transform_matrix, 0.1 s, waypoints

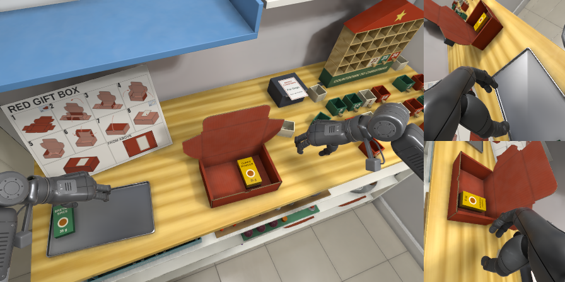R 507 -273 164, 15 -9 -98, 46 89 -1, 44, tips 15 17 124, 24 76 125, 6 76 125, -10 40 66, -22 39 59. L 507 378 125, 20 7 -98, -12 99 5, 64, tips 15 -7 124, 23 -86 126, 6 -86 125, -10 -40 66, -21 -40 59. Base. Camera 188 117 795, 55 -14 -83, -22 -97 2
right matrix: -0.876 0.457 0.152 0.507 0.449 0.890 -0.087 -0.273 -0.175 -0.008 -0.985 0.164; gripper: 0.044; thumb: 0.015 0.017 0.124; index: 0.024 0.076 0.125; middle: 0.006 0.076 0.125; ring: -0.010 0.040 0.066; little: -0.022 0.039 0.059
left matrix: -0.974 -0.118 0.196 0.507 -0.106 0.992 0.072 0.378 -0.203 0.049 -0.978 0.125; gripper: 0.064; thumb: 0.015 -0.007 0.124; index: 0.023 -0.086 0.126; middle: 0.006 -0.086 0.125; ring: -0.010 -0.040 0.066; little: -0.021 -0.040 0.059
base: 0.000 0.000 0.000

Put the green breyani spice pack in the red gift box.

right matrix: -0.883 0.444 0.152 0.507 0.437 0.896 -0.080 -0.274 -0.172 -0.004 -0.985 0.164; gripper: 0.045; index: 0.024 0.077 0.125; ring: -0.010 0.040 0.065; little: -0.021 0.039 0.058
left matrix: -0.972 -0.127 0.196 0.506 -0.111 0.990 0.090 0.433 -0.205 0.066 -0.976 0.112; gripper: 0.063; middle: 0.006 -0.085 0.125; little: -0.022 -0.040 0.059
base: 0.000 0.000 -0.001
